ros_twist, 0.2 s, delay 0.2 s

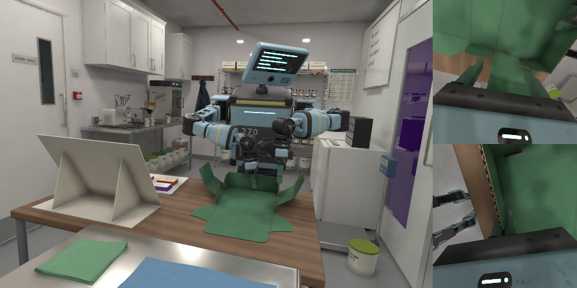R 432 17 884, 3 20 -98, 100 -3 2, 3. L 554 123 975, 3 1 -100, -100 1 -3, 90. Base. Camera 1628 87 1280, -96 -21 -17, -22 97 4

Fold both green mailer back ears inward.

right_twist: {linear: {x: 0.000, y: 0.000, z: 0.000}, angular: {x: 0.00, y: 0.00, z: 0.00}}
right_gripper: {position: 0.000}
left_twist: {linear: {x: 0.111, y: 0.004, z: -0.064}, angular: {x: 0.00, y: 0.00, z: 0.00}}
left_gripper: {position: 0.090}
cmd_vel: {linear: {x: 0.000, y: 0.000}, angular: {z: 0.00}}
